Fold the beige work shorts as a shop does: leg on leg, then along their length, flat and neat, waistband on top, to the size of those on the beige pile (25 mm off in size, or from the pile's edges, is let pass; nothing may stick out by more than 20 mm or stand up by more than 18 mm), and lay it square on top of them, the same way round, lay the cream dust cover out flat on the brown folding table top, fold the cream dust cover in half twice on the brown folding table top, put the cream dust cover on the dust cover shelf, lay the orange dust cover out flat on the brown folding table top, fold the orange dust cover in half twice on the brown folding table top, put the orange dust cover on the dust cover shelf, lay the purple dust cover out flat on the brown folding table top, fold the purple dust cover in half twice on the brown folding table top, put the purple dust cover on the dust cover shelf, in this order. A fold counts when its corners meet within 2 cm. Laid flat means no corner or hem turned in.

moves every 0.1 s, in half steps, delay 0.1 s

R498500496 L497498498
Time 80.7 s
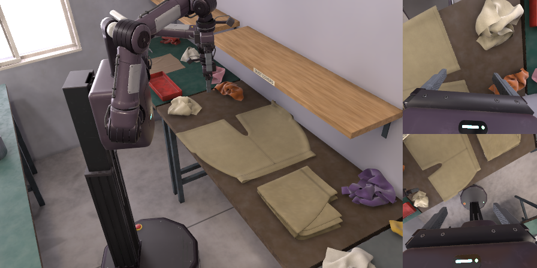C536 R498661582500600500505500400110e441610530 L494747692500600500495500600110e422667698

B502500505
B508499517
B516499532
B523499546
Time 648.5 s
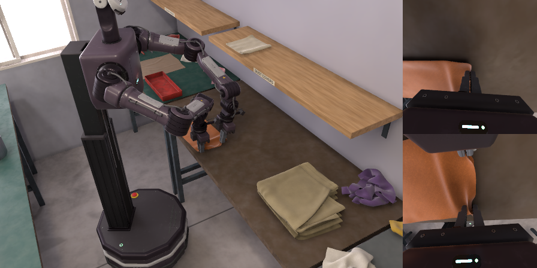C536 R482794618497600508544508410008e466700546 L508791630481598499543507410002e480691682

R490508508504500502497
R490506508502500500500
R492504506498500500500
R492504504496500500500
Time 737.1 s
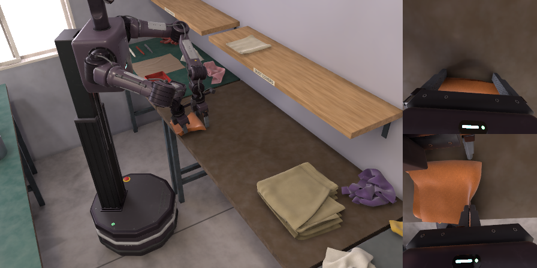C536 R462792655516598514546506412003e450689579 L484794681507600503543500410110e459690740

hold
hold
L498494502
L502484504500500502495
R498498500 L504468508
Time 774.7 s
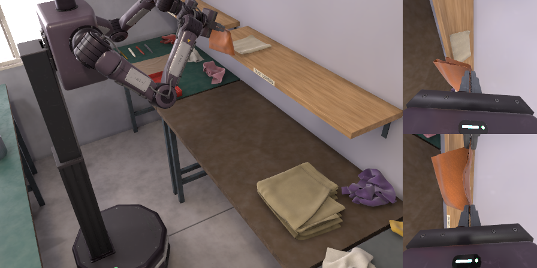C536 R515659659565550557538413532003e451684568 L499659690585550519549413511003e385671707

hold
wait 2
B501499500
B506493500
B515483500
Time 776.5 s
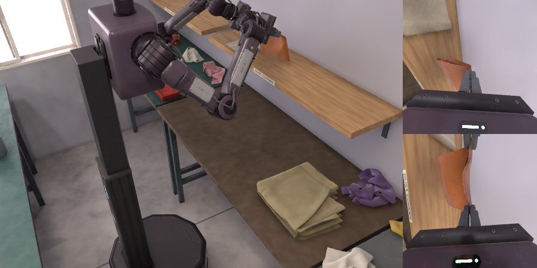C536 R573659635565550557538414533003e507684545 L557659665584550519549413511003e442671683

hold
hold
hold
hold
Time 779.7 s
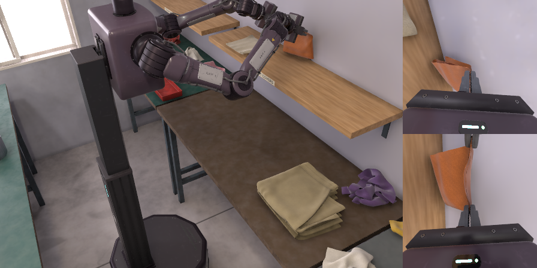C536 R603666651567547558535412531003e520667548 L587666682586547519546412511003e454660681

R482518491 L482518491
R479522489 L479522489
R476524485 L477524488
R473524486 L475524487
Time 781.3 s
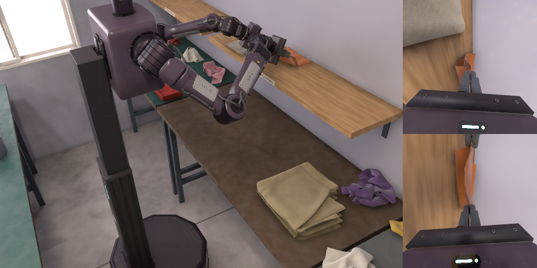C536 R583687641565551556538414533003e512682530 L567687672584551519549414511003e436672686

R473520486 L473520486499500502500
R475520487 L473520486
R473520486 L473520486
R473518486 L472520485
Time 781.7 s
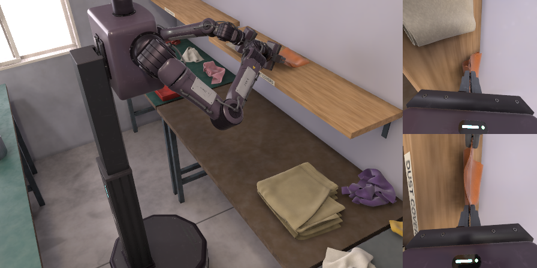C536 R578692639565551556539414533003e510683527 L563691670584551519550414512003e432674686

R472518485 L472518485
R472518485 L472516485
R472518484 L472516485
R472514485 L472516485
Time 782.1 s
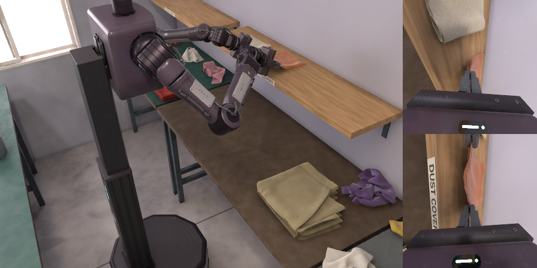C536 R572696636565551556539414533003e507685521 L556696666584551519550414512003e426675688

R477510488 L479510489
R486508493 L486506493
L493502496
hold
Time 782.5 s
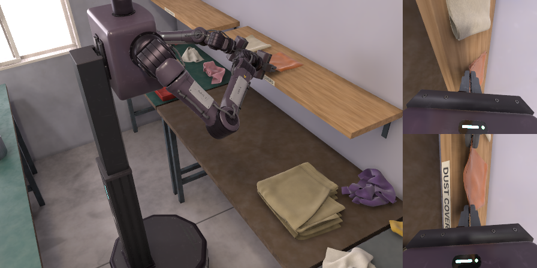C536 R569698634565551556539414533003e506685518 L553698665584551519550414512003e423676688

hold
R496498498
R496498498498500499514 L496498498500500500515
R497498496498500499509 L496498498500500500509
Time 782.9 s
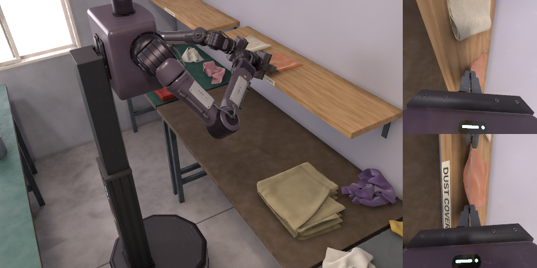C536 R569698634565551556539414534003e506685518 L553698665584551518550414512003e423676688

R499498497500500500500
hold
hold
L499498497
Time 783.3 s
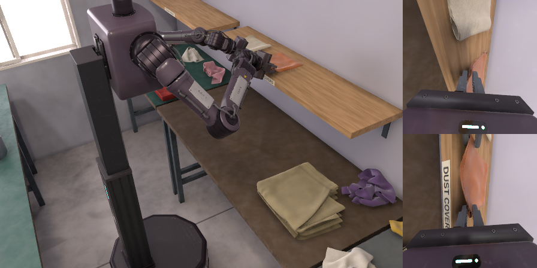C536 R569698634565552556539414534012e506685518 L553698665584551518550414512012e423676688

R496498498500500500508 L499498497500500500508
R498496499 L498496499
R500494500500500500516 L500494500500500500516
R502490501 L503494499
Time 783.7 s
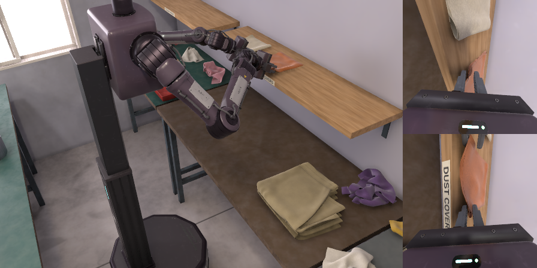C536 R569698634565552556539414534019e506685518 L553697665584551518550414512027e424676688

R501490503 L501498498
R499496502 L503494499
R501492503 L504492500
R503492499 L501492503
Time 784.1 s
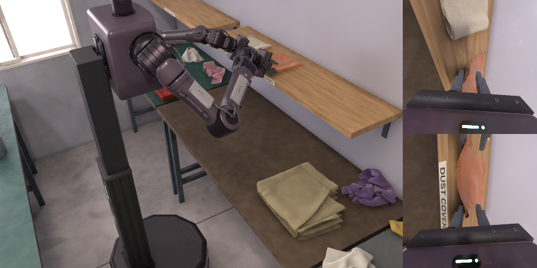C536 R570696635565552556539414534028e507685520 L554696665584552518550414512028e425676688

R500494496 L496494503
R500496491 L491498504
R502498488 L489500508
R501498485e493504496 L488498510
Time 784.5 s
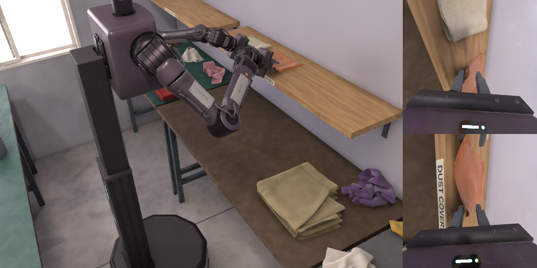C536 R571696633565552556539414534028e507685519 L553696667584552518550414512028e424675688

R502498483 L488498510
R503500481 L487500511
R503500481 L488498514
R503498481 L486496513
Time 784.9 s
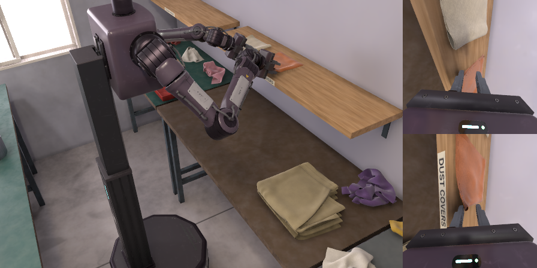C536 R572696630565552556539414534028e505685516 L551696670584552518550414512028e421674690

R501498480 L486498511
R497494480 L482496509
R494488481500500500507 L482488504500498500507
R490480481 L479480501
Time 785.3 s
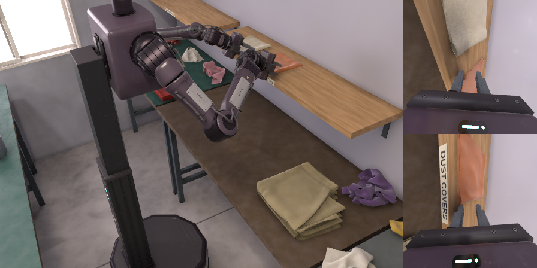C536 R572695626565552556539414534028e504685513 L548695672584552519550414512028e418674691

R481474479500500500512 L472474497503500499512
R475472478 L469472491
R472472481 L468470488500500500500
R469474482 L467472485
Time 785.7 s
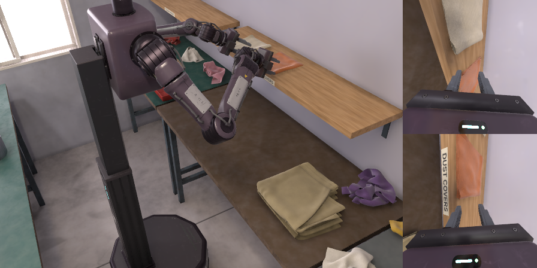C536 R567689622565552556539414534040e502686510 L542689670584551519550414511040e414672693

R469474482 L467474485
R474480484 L472480488
R480488490 L480488490
R489492494 L489494494
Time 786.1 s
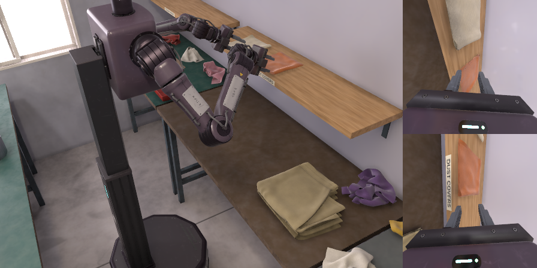C536 R561685619565552556539414534040e500687509 L536685668584551519550414511040e411672693

hold
L498498499
hold
hold
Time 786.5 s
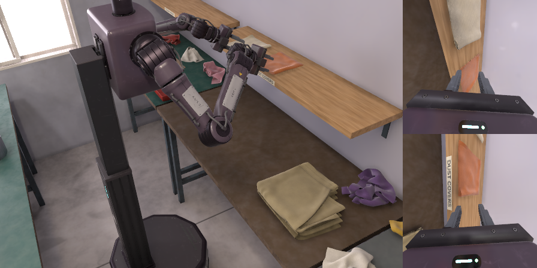C536 R561684619565552556539414534040e500687509 L536685668584551519550414512040e411672693

hold
R488496489 L485496494
R474494480499498502500 L470494489499502502500
R461490471 L454490485498502504500
R450488465496498503500 L443488484500502504500
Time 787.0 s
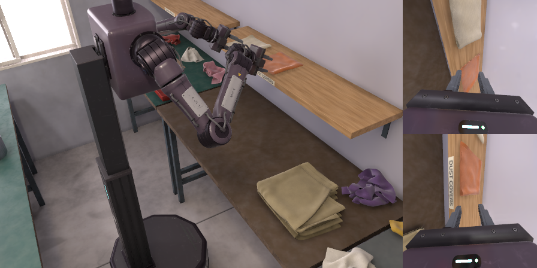C536 R558684616564552556539415535040e497689507 L532684666583552518551415512040e408671694

R448488462495496504500 L439488482500504504500
R452488462 L442490481499504506500
R465492471498498504500 L457492487e490484511
R480496483 L472496492e494486508
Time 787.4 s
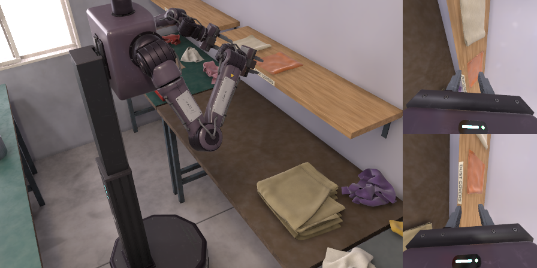C536 R547681608562555557540416537040e490694511 L519681663582555516554416511040e403667696

R491500491 L488498496e498496504
hold
L499498497
hold
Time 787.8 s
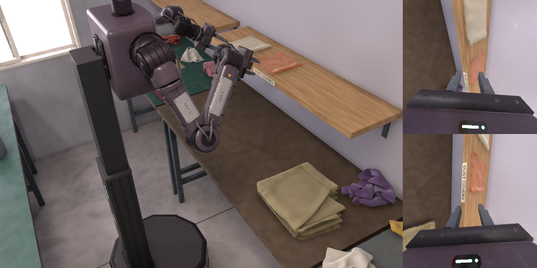C536 R545681606561556556541417538040e489695512 L517681662582555516554417511040e402667697

hold
hold
R498500499 L496500498
R498508499e502508505 L498508499e503510499
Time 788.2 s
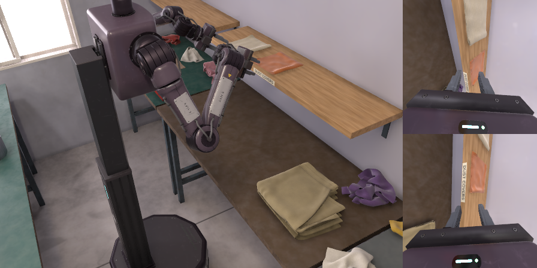C536 R545681606561556557541417538040e489695512 L517681662582555516554417511040e402666697

R498516499e501520507 L499516497e504520500
R499524497e502528505 L499524497e505530498
R499532497e503534504 L498532499e503536499
R496540498e503540499 L498540499e501542498
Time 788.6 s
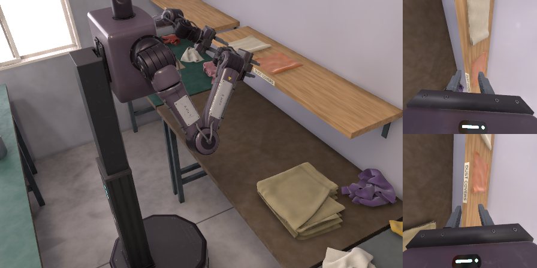C536 R545686606561556556541417538040e489701513 L517686662582556516555417511040e402672697

R496548498e499538488 L496548498e496544498
R499552497e497538480 L497550496e494544499
R499548497e499538488 L497548496e498544499
R499544497e500540496 L498546499e501546498
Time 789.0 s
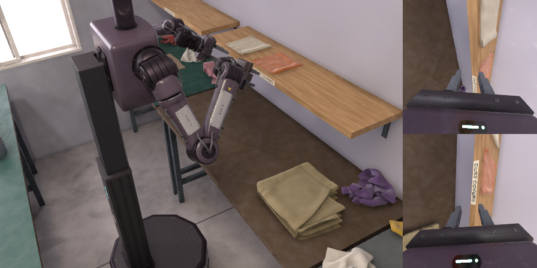C536 R545697606561556556541417538040e488710509 L517697662582556516555417511040e401682697

R498542499e502542501 L498542499e501546498
R496540498e503542504 L498540499e503544499
R497540496e503542504 L499540497e503544499
R499542497e501542503 L499540497e503544499
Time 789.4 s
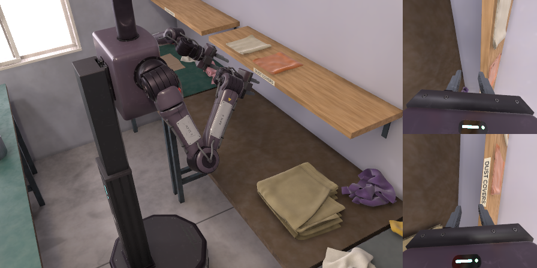C536 R545707606561556556541417538040e488720509 L517707662582556516555417511040e400692697

R499542497e502542501 L498542499e503544499
R498542499e502540501 L498542499e503544499
R498538499e503542506 L498538499e504544500
R499540497e503542506 L498538499e503544499
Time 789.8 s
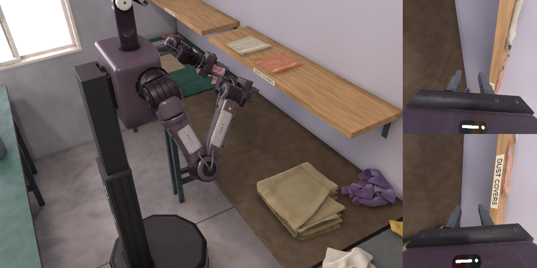C536 R545717606561556556541417538040e488730509 L517717662582556516555417511040e401701697

R499540497e503542504 L499540497e503544499
R496542498e501542503 L497542496e503544499
R496540498e503542504 L496540498e503544499
R498542499e503542504 L498542499e503546499
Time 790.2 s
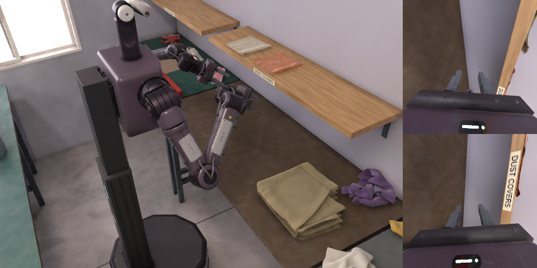C536 R545726606561556556541417538040e488739509 L517726662582556516554417511040e401711697

R498542499e502542501 L498542499e503544499
R499544497e501542498 L499544497e501544498
R499540497e503542504 L499540497e503544499
R499540497e503542504 L498540499e503544499
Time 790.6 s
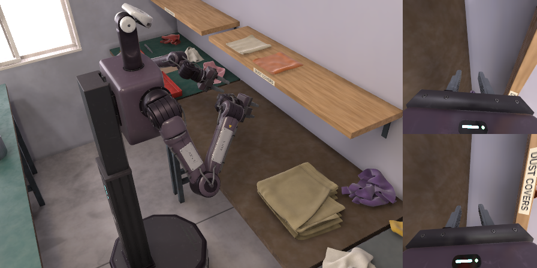C536 R545735606561556556541417538040e488747509 L517735662582555516554417511040e401718697

R498540499e503542504 L498540499e503544499
R498536499e503544513 L498536499e505544498
R498528499e507546526 L498528499e512542499
R498520499e507534522 L498520499e511532501
